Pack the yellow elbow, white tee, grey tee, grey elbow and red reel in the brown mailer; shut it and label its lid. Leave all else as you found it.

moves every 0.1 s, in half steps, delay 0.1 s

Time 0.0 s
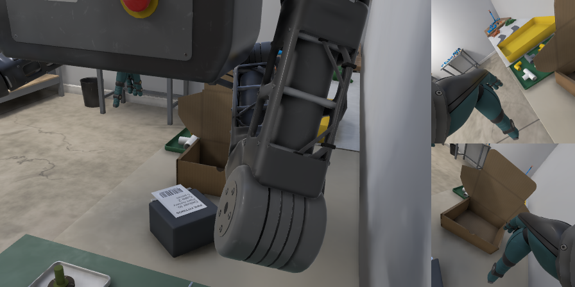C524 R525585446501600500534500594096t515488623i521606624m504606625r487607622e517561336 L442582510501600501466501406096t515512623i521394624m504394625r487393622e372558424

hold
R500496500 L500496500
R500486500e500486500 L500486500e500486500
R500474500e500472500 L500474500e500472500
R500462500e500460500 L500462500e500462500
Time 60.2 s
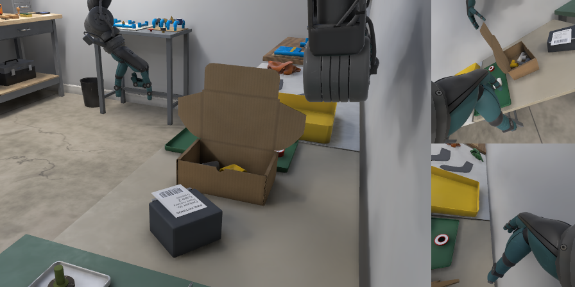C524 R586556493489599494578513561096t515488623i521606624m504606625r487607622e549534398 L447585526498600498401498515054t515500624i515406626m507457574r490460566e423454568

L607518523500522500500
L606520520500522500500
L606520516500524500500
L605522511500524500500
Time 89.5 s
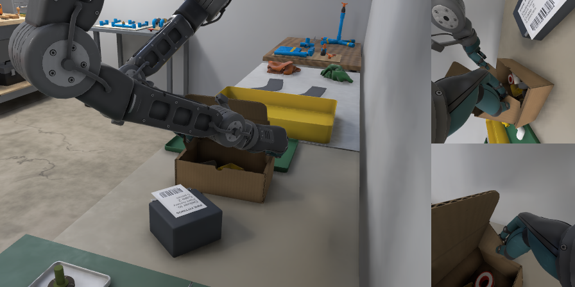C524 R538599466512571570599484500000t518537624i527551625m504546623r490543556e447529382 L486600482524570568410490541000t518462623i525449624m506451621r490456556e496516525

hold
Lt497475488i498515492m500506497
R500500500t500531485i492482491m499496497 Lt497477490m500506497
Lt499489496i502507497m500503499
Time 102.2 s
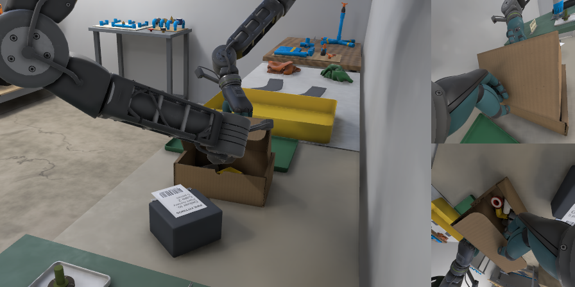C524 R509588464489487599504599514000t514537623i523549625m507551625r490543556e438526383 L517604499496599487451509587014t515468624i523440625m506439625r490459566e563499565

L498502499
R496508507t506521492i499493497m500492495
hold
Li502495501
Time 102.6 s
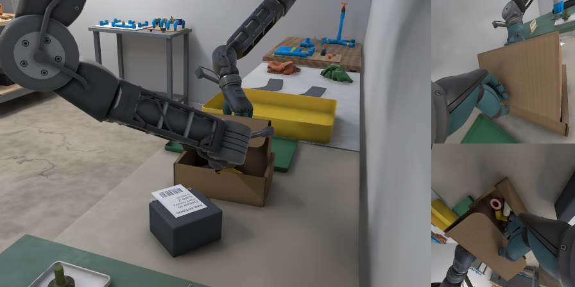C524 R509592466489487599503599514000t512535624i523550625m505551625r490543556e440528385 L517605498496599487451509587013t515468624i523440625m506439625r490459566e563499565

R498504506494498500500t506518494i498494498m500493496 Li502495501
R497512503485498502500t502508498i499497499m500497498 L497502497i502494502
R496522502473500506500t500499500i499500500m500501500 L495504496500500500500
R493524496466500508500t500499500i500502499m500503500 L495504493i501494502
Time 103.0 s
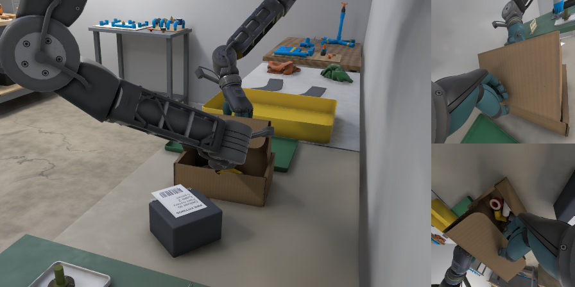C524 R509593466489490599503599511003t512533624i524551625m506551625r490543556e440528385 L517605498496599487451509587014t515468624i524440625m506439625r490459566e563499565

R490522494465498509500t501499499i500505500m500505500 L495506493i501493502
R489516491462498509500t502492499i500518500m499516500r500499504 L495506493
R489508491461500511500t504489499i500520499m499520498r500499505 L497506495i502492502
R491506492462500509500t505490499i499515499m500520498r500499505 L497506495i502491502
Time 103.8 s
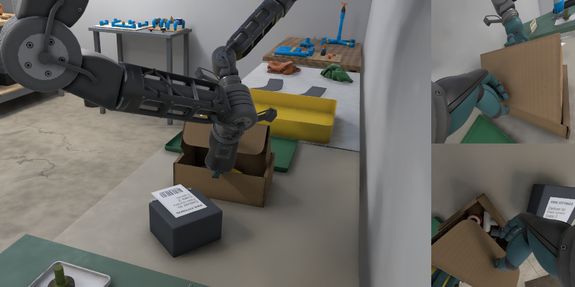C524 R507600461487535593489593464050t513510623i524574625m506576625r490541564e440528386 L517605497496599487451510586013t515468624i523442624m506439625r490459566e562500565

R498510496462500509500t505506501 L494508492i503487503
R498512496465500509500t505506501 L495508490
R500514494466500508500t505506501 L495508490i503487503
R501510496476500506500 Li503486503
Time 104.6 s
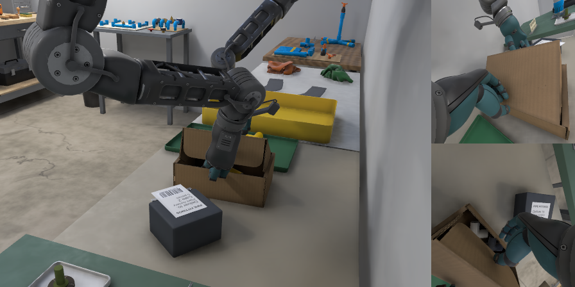C524 R507605459482562576482574435037t516521624i524573626m506573625r490540566e445531393 L516606497496599487451510586014t515468624i523440625m506439625r490459566e561500564

R500506500t502496501 Li503486504
R498514499497502500500t501495501 L497508492
R498518496494502500500t501494500 L498510490i503485503
R498518493493500502500e511502499 L496510489
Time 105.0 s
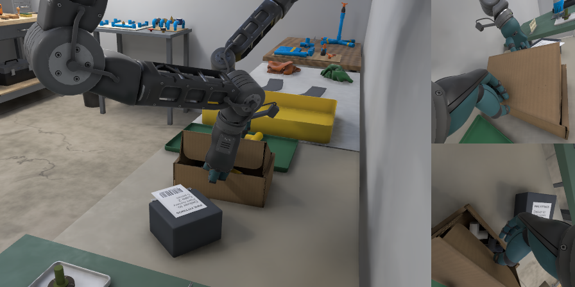C524 R506607458482563575481573434038t517520624i524573626m506573625r490540566e445531393 L516606497496599487451510586014t515468624i523440626m506439625r490459566e561501564

R498518493493500502500t500494500 L496512489i503485502
R498516490494500500500t500494500 L498512487i503485502
R497514492494500500500t500494501 L498514490i503485502
R496514489493500502500t499494501 L499516489
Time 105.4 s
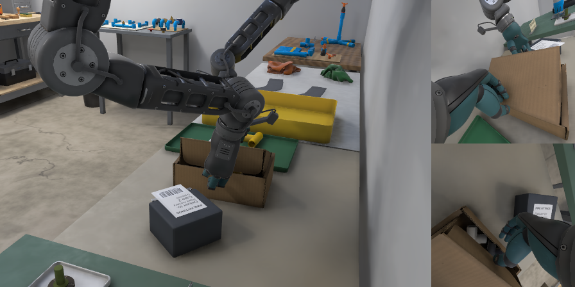C524 R506611457482565574481571432040t517518624i524573626m506573625r490540566e447531393 L516607496496599486451510586014t515468624i524439625m506439625r490459566e561501564

R496504486493500502500 L498518490
R495492485492500501500 L498518490i504484503
R493482481t499494500 L497518492i504483503
R493478478497502500500t499494500 L497518492
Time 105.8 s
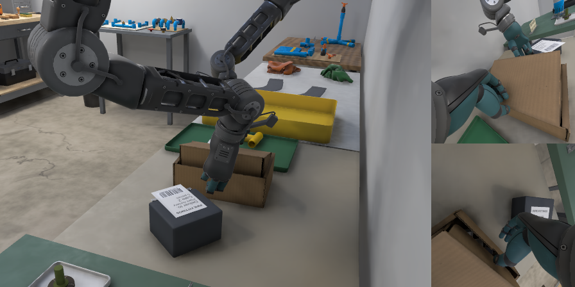C524 R505611454481568570480568429040t516518625i524573626m506573625r490540566e447531392 L516607495496599486450510586013t515468624i524440625m506439625r490459566e560502564

R493476475 L497520492i503483503
R493476475 Li503483503
R493476472t500501500 L502504494
R494476471t500507500 L506490500i501494501
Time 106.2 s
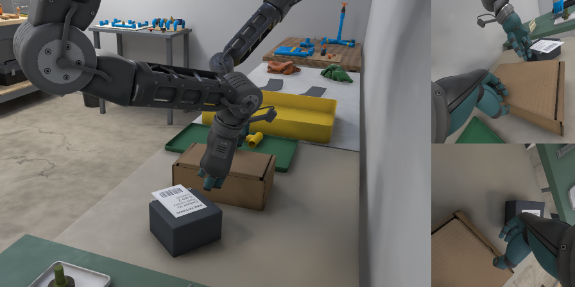C524 R504607449481569570480567429045t515513625i524573626m506573625r490540566e444530389 L515609495496599486451510586019t515468624i526429627m506439625r490459566e560503563

R494476471 L500480484i500501500
R494476473t500505500 L492478466i498512498
R495484482 L487482451i497513498
R497494492 L484486446i498510498
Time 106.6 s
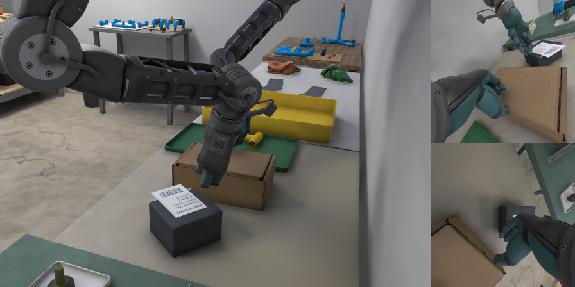C524 R502601443481569570480567429038t515519625i524573626m506573625r490540566e440528384 L515605490496599487451510586018t515468624i525432627m506439625r490459566e560502563

L486494453
L490506460
L494520473
L496528486
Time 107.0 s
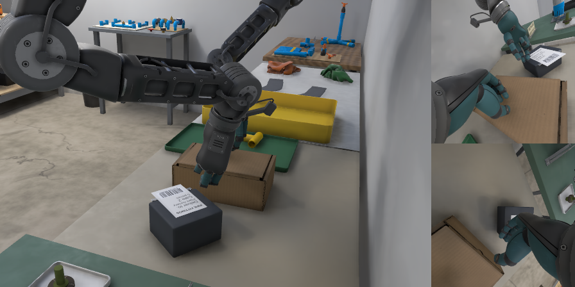C524 R502601443481569570480567429038t515520625i524573626m506573625r490540566e440527384 L512605480496599487451510586015t515468624i524438625m506439625r490459566e556507561

L498526496
L498522499
L500518500
hold
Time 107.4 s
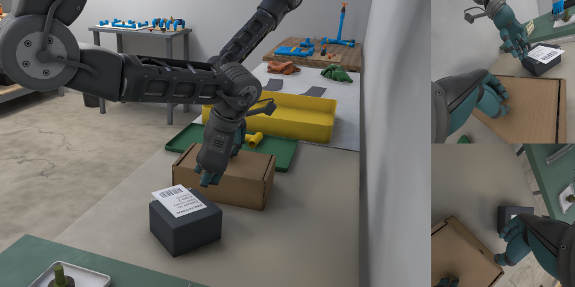C524 R502601443481569570480567429038t515520625i524573626m506573625r490540566e440527384 L511609480496599487451509586013t514466623i524438625m506439625r490459566e554509559

hold
Lt501503502
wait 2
Lt502504502
R500500494
Lt502505502
hold
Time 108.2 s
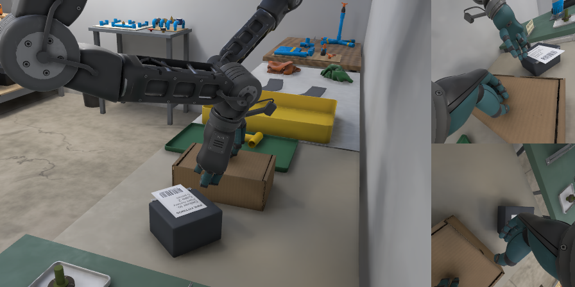C524 R502601443481569570480567429038t515520625i524573626m506573625r490540566e440527384 L511608480495599487451509587012t514466624i524438625m506439625r490459566e554509559

hold
R487486475504508498500e478486473 L504490498t503506501e510498501
R474474448507518495500 L501464498
R458464423511526494500 L483440504497498492500t500502500
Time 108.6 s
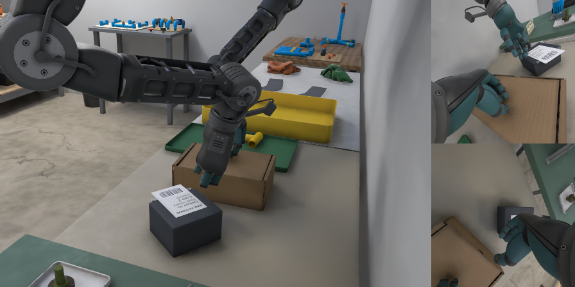C524 R501600441483568571479568430038t515520625i524573626m506573625r490540566e438526382 L512608480496599488451509586015t516469625i524438625m506439625r490459566e555509559

R454460417514532491500 L469436520498496485500t499498499
R450456408514534491500 L450450533496492475500t498497499
R452456407514534491500e436384406 L437468541494490468500
R450456408514532491500 L426474544494488465500
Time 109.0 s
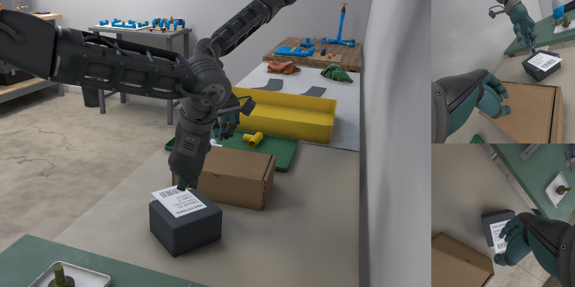C524 R493592424504562578469575442038t515520625i524573626m506573625r490540566e421510366 L507596483507599486449516585016t516469625i524438625m506439625r490459566e551506562

R453456411514532491500 L429476544495488463500t500499500
R461462426512528492500 L440480538495490469500
R472474444509520492500 L456486528496492478500
R487488470504512495500 L478494516498496487500
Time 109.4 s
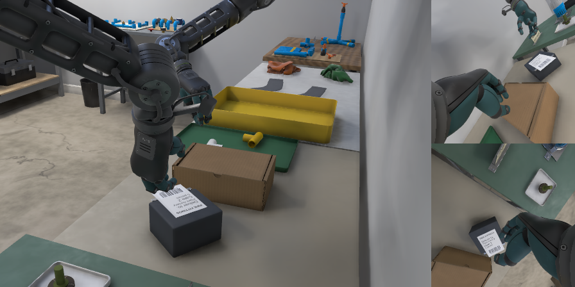C524 R484582406525553581463582457038t515520625i524573626m506573625r490540566e415482347 L493591492532593483448532579015t515468624i524438625m506439625r490459566e534508561

R495496490501504498500
hold
hold
L500500500
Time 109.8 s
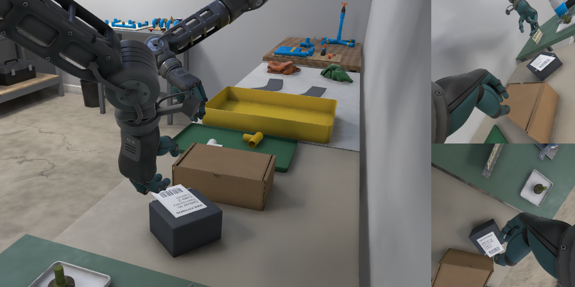C524 R482580403530551581463584461038t515520625i524573626m506573625r490540566e417475342 L490590494537591483449536578014t515468624i524438625m506439625r490459566e529509559

hold
L502500501
R500502503 L502500501
hold
hold
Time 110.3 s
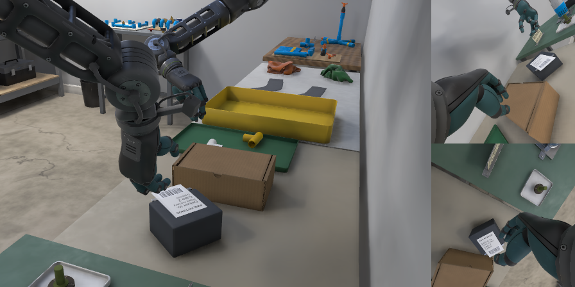C524 R482580403530551581463584461038t515520625i524573626m506573625r490540566e416475342 L490590494537591483449536578014t515468624i524438625m506439625r490459566e530509560

hold
hold
B499503494
B497509484
B495517471
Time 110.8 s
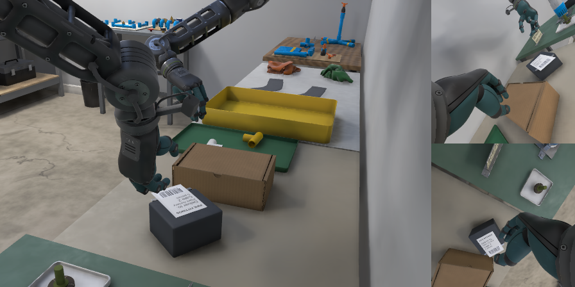C524 R482580404531551580462584461038t515520625i524573626m506573625r490540566e416475343 L491590495537591482450536579014t515468624i524438625m506439625r490459566e530509560

B493524460
B490529450
B487534441
B484538433
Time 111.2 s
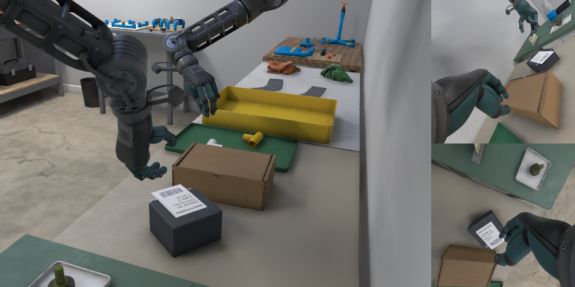C524 R479580417541551576458584466038t515520625i524573626m506573625r490540566e407475362 L500590506534591478460536585014t515468624i524438625m506439625r490459566e545509565

B480542427
B476543423
B473543421
B470542421
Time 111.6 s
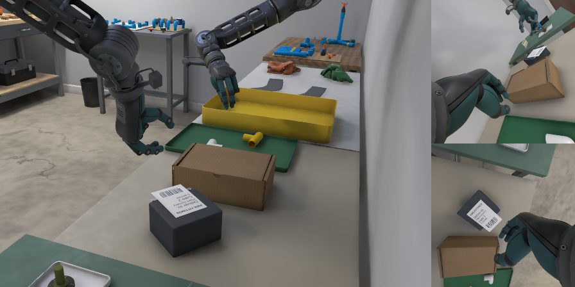C524 R475580442557551565451584476038t515520625i524573626m506573625r490540566e394475402 L515590525529591471480536591014t515468624i524438625m506439625r490459566e571509571

B468539422
B468535425
B469531430
R501500496 B471526437
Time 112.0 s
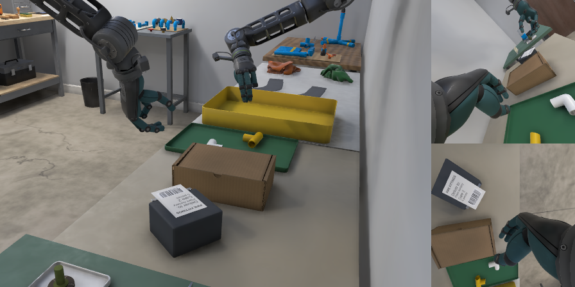C524 R473580474571551549447584489038t515520625i524573626m506573625r490540566e384475462 L532590544520591464503536593014t515468624i524438625m506439625r490459566e601509575

B473521445
B477516455
B483512465
R500500498 B489508477
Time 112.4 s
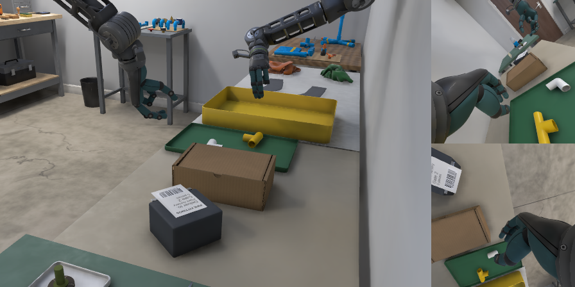C524 R472580491577551539446584496038t515520625i524573626m506573625r490540566e382475487 L540590553516591462515536592014t515468624i524438625m506439625r490459566e612509574

B494503489
hold
hold
hold
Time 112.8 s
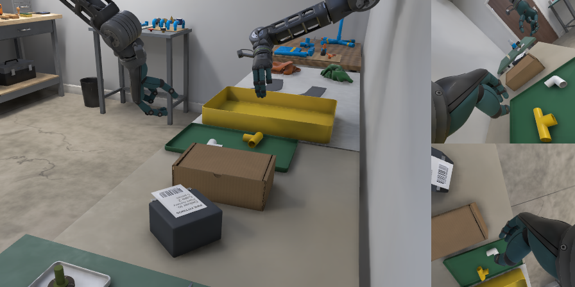C524 R472580494578551537446584498038t515520625i524573626m506573625r490540566e382475497 L541590554514591462518536592014t515468624i524438625m506439625r490459566e615509574

hold
hold
hold
R492508492500508496500t500499500i500501500m500502501
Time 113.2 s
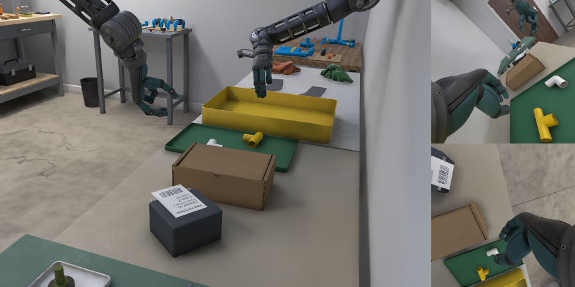C524 R472580494578551537446584498038t515520625i524573626m506573625r490540566e383475497 L542590554515591462518536592014t515468624i524438625m506439625r490459566e615509574

R481516485498518494500
R473524477498526492500m500501500
R473528471498532490500
R472530467495534488500
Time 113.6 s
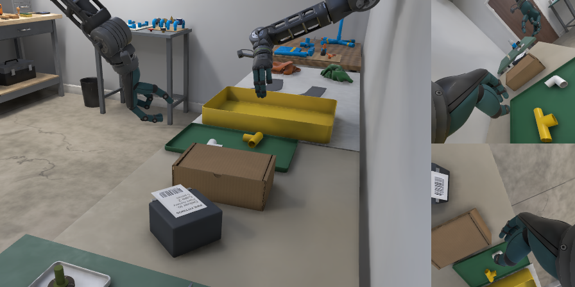C524 R469584490585547525450587504040t515519625i524574626m506574625r490540566e382473496 L542590554515591462518536592014t515468624i524438625m506439625r490459566e615509574

R472532467494534490500
R476534467494536490500
R480534467494536490500
R484534465494534492500
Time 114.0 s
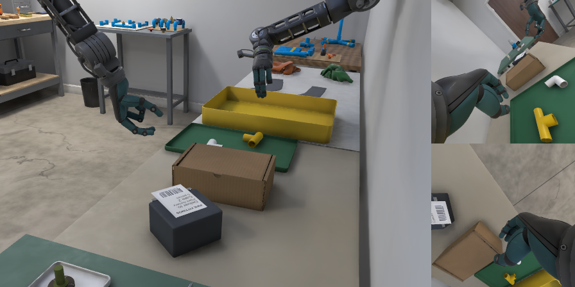C524 R464591482591541500460591513040t515519625i524574626m506574625r490540566e382474497 L542590554515591462518536592014t515468624i524438625m506439625r490459566e615509574

R488536463494534494500
R494536460494536494500
R498536460492536494500
R504538460492534496500
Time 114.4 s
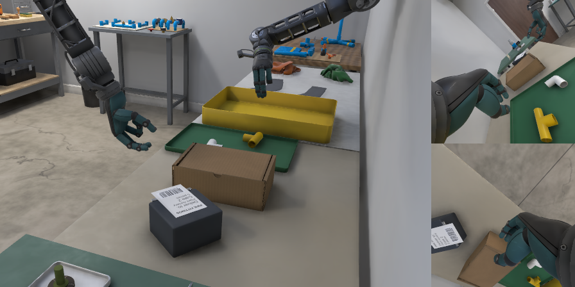C524 R461598473590535474468593517040t515519625i524574626m506574625r490540566e384480503 L542590554515591462518536592014t515468624i524438625m506439625r490459566e615509574

R508538462494534496500
R514536461494536496500
R518534459494536498500
R522534461494536498500
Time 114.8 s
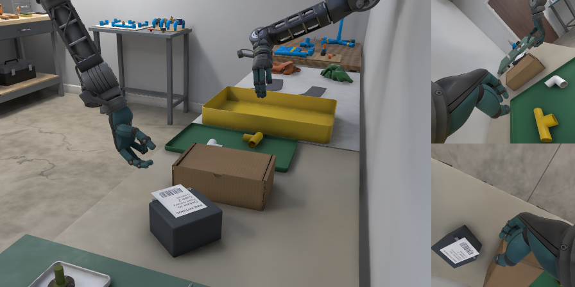C524 R463605463581530450476595519040t515519625i524574626m506574625r490540566e391492517 L541590554515591462518536592014t515468624i524438625m506439625r490459566e615509574

R526532459494536498500
R532530458494536498500
R534528460494534500500
R532524468496530500500
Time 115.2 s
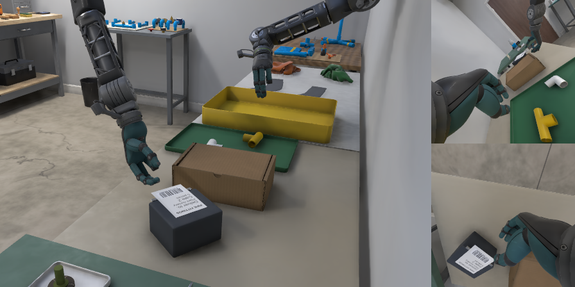C524 R468612453566527430483596521040t515519625i524574626m506574625r490540566e410507535 L542590554515591462518536592014t515468624i524438625m506439625r490459566e615509574

R525516475498522500500
R513508485500512500500
hold
hold
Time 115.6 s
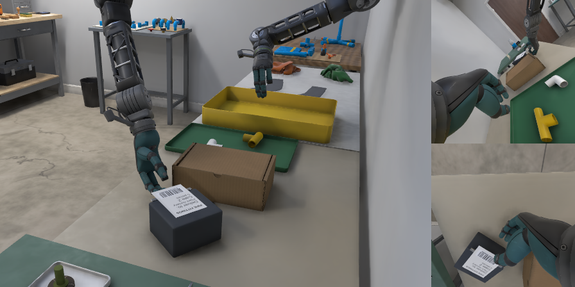C524 R472615449556526421485597521040t515519625i524574626m506574625r490540566e428515542 L542590554515591462518536592014t515468624i524438625m506439625r490459566e615509574

hold
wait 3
R500498498
hold
hold
